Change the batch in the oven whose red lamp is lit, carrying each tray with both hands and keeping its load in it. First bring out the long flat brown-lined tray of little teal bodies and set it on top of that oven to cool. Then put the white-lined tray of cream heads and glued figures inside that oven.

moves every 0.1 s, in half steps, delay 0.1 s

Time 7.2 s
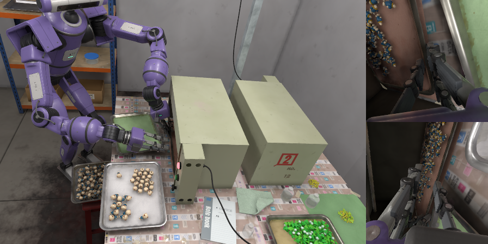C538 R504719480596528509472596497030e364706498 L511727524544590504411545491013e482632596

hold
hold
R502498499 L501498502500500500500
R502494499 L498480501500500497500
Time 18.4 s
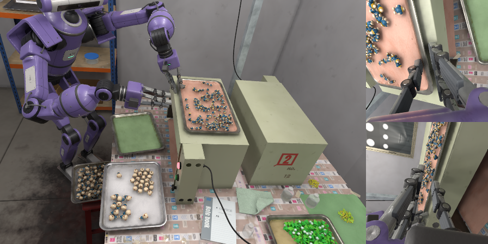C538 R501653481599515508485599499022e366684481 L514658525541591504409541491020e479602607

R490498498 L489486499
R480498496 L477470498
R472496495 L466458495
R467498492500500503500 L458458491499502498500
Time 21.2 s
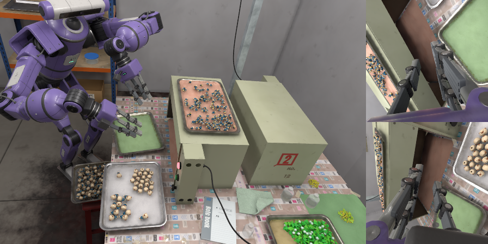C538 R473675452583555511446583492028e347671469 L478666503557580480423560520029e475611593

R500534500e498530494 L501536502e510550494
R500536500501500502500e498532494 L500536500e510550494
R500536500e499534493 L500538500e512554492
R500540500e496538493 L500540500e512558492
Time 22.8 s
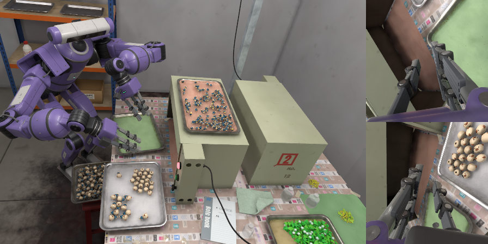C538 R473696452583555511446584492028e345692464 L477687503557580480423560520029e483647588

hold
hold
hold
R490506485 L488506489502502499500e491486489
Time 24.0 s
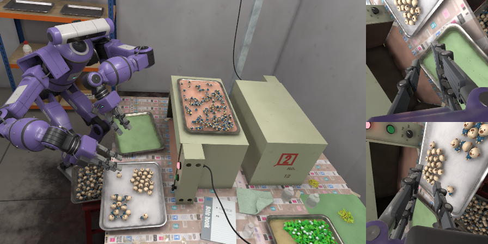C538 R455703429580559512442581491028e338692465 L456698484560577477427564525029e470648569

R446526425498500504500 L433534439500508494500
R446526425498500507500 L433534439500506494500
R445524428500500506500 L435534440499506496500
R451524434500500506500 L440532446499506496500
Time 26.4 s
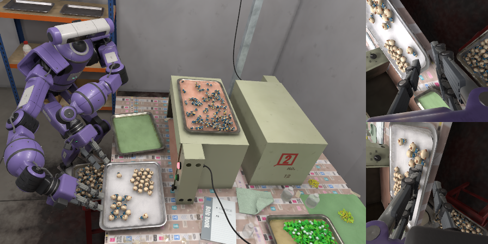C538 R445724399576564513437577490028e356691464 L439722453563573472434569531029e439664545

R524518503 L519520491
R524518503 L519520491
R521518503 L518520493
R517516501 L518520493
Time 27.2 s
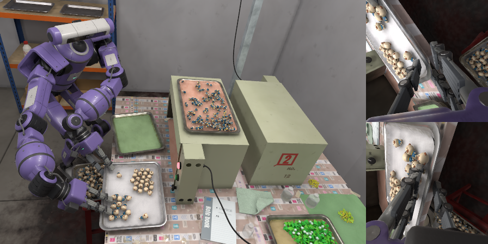C538 R452729400576564513437577490028e364692466 L445729450563573472434569531027e438669544

hold
hold
hold
hold
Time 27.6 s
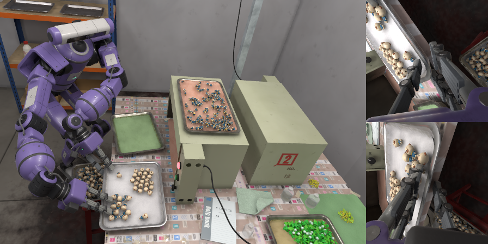C538 R452730400576564513437577490026e364692466 L445729450563573472434569531018e438669544

hold
hold
hold
hold
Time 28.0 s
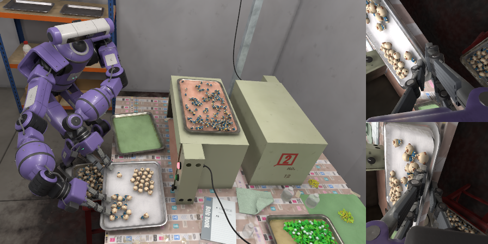C538 R452729400575565512436576490013e364692466 L446729450563572472435569531009e438669544

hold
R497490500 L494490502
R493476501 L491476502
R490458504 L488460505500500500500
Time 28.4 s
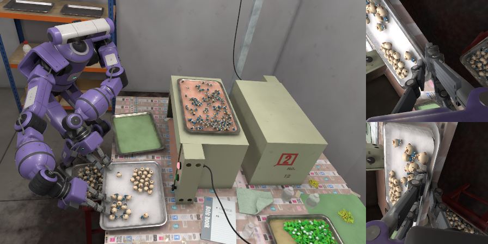C538 R452729400574566513435575490013e364692466 L445728450563573472434569531009e439669544

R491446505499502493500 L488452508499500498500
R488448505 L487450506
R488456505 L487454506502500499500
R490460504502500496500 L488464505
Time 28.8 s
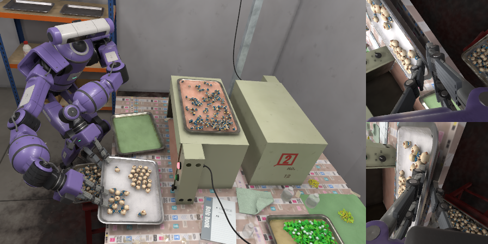C538 R449718401576564512436577490018e358690464 L443717451563572471435569531011e439663545

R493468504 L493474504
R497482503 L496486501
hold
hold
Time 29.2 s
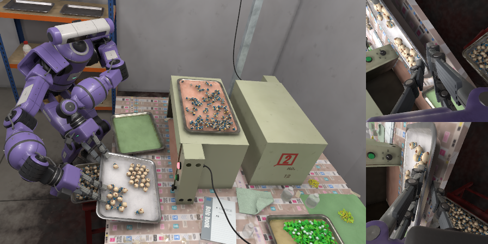C538 R448713402576564513437577490020e355688464 L441712452564572472435570531012e439659545

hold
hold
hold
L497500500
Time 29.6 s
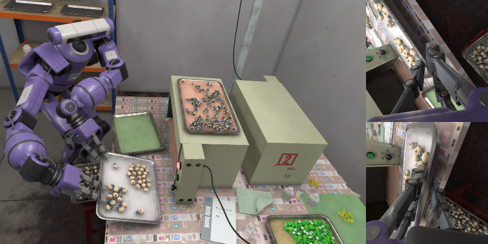C538 R448713402576564513437577490019e355688464 L442712452564572472435570529011e439659545

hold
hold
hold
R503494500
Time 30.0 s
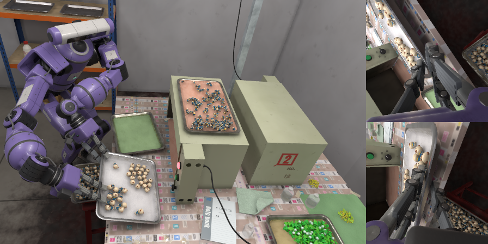C538 R448713402576564513437577490019e355688464 L442712452564572472434570529010e439659545

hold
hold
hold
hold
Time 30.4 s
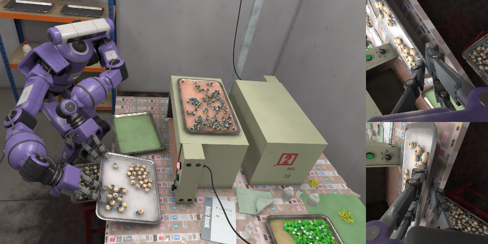C538 R448713402576564513437577490019e355688464 L442712452564572472434570528010e439659545

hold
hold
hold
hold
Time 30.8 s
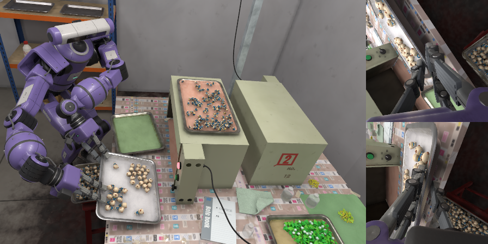C538 R448713402576564513437577490019e356688464 L442712452564572472434570528010e439659545

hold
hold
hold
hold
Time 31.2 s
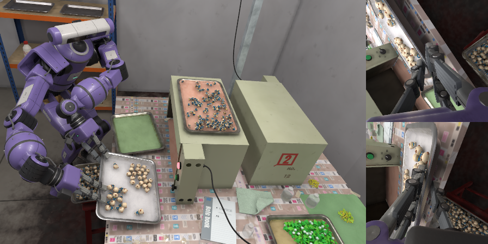C538 R448713402576564513437577490019e356688464 L442712452564572472434570528010e439659545

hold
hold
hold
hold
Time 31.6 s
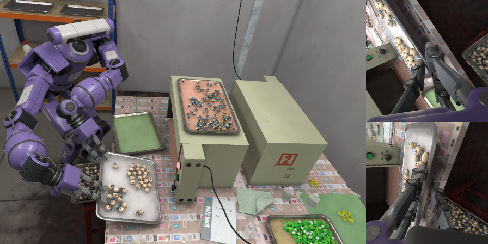C538 R448713402576564513437577490019e356688464 L442712452564572472434570528010e439659545

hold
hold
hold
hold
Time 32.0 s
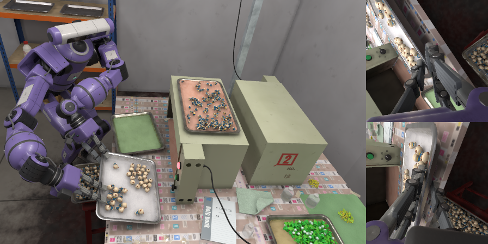C538 R448713402576564513437577490019e356688464 L442712452564572472434570528010e439659545

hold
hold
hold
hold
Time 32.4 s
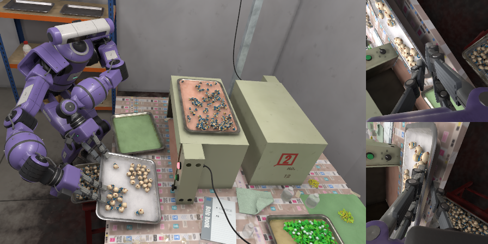C538 R448713402576564513437577490019e356688464 L442712452564572472434570528010e439659545

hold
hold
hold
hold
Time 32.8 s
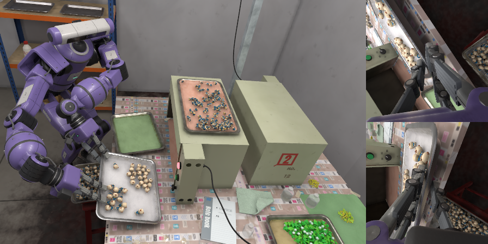C538 R448713402576564513437577490019e356688464 L442712452564572472434570528010e439659545

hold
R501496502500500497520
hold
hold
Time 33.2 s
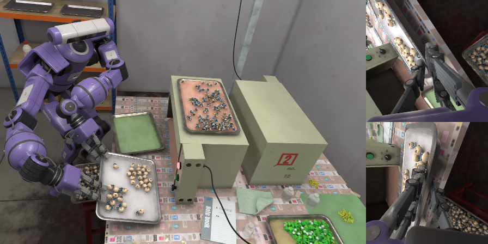C538 R448713402576564513437577490019e356688464 L442712452564572472434570528010e439659545

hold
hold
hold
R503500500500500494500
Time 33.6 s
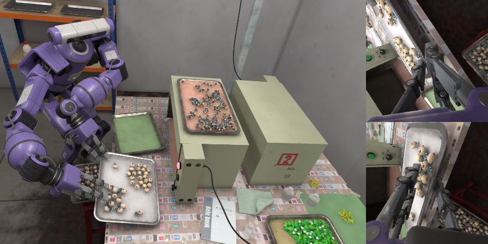C538 R448713402576563513437577490040e355688464 L441712452564572472434570529008e439660545

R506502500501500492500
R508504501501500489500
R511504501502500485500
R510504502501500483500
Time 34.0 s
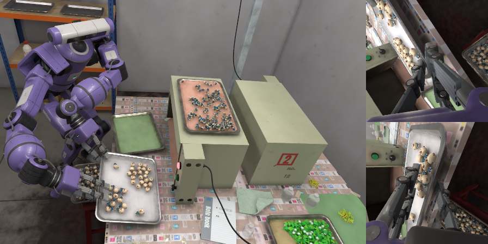C538 R449714402580558513443581491040e355690464 L442712452564572472434570529009e438660545

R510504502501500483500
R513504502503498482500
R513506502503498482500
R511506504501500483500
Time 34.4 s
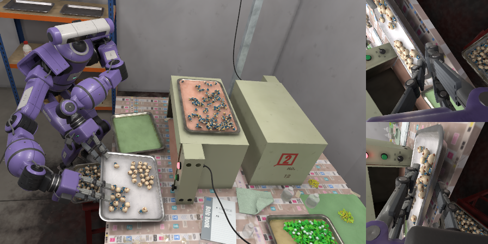C538 R451715402587547515453588493040e354694465 L442712452564572473434570529009e438660545

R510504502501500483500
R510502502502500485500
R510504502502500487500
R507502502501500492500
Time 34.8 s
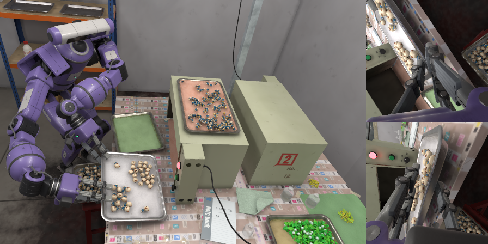C538 R453716402592537515463593494040e354699466 L442712452564572472434570529009e438660545

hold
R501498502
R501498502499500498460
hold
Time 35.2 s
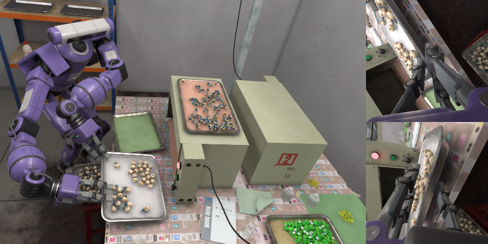C538 R453716403593535515466594494040e355700467 L442712452564572472434570529009e438660545

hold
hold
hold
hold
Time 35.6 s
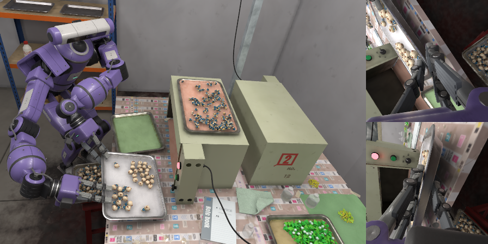C538 R453716402593535515466594494023e354701467 L441712452564571471434570528010e439659545

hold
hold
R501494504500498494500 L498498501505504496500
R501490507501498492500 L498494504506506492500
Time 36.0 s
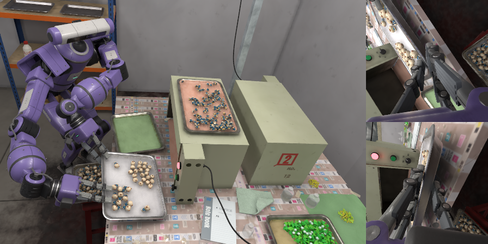C538 R453716402593535515466594494023e354701467 L441712452564571472435570528010e439659545

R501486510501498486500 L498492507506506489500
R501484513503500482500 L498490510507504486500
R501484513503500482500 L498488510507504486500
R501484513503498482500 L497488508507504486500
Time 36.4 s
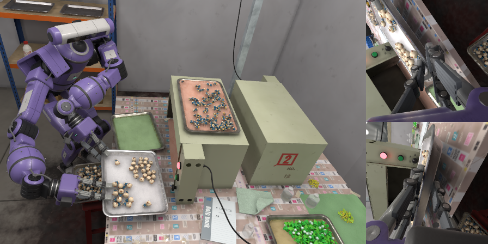C538 R453714404596525515475597496023e352704468 L441710454570566473441575530010e438658545

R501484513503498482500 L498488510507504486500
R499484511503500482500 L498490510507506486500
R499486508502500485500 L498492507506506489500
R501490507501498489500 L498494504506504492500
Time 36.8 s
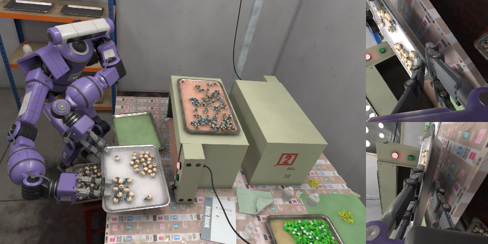C538 R453711406598514515486599499023e350709469 L441708456576559473449580532010e436657544

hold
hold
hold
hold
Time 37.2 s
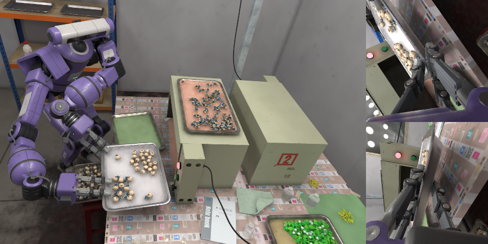C538 R453711407598511515489599499023e350710470 L441707456577558474451581532010e435656544

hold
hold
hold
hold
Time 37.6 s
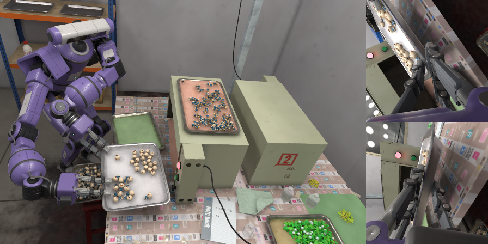C538 R453711407598511515489599499023e350710470 L441707456577558474451581532010e435656544

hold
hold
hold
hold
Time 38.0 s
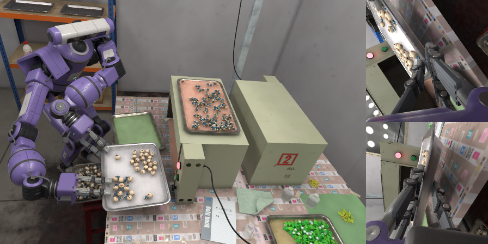C538 R453711407598511515489599499023e350710470 L441707456577558474451581532010e435656544

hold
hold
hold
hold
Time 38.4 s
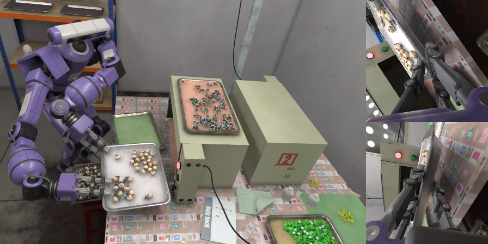C538 R453711407598511515489599499023e350710470 L441707456577558474451581532010e435656544

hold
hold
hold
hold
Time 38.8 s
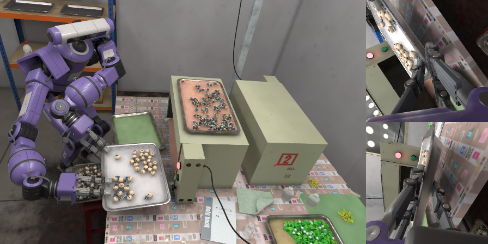C538 R453711407598511515489599499023e350710470 L441707456577558474451581532010e435656544

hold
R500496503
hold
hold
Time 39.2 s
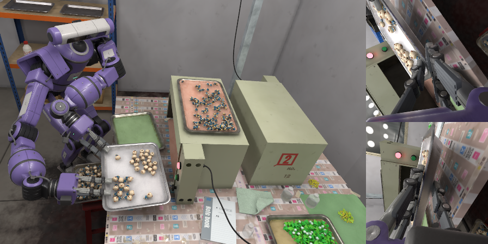C538 R453711407598511515489599499023e350710470 L441707456577558474451581532010e435656544

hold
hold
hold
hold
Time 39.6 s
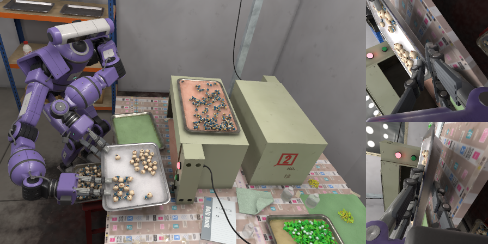C538 R453711407598511515489599499023e350710470 L441707456577558474451581532010e435656544

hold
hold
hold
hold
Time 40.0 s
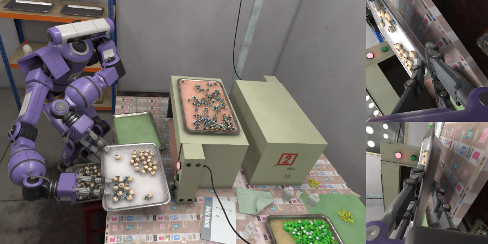C538 R453711407598511515489599499023e350710470 L441707456577558474451581532010e435656544

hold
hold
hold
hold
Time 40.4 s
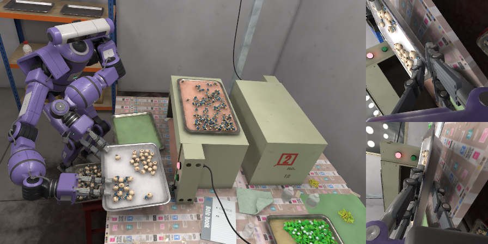C538 R453711407598511515489599499023e350710470 L441707456577558474451581532010e435656544

hold
hold
R496494520 L497498518
R492492539499500498500 L492496536504504502500
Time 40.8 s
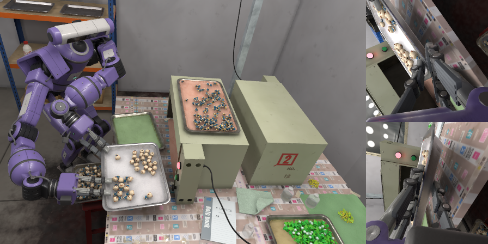C538 R453711407598511515489599499023e350710470 L441707457577558474451581532010e435656544

R486490554497500500500 L486494554503504503500
R484488567497498500500e436528518 L483494565501504504500
R480490581497500503500e429526522 L482496577502504506500
R480490589497498503500e423514522 L480494587502504506500e543456534
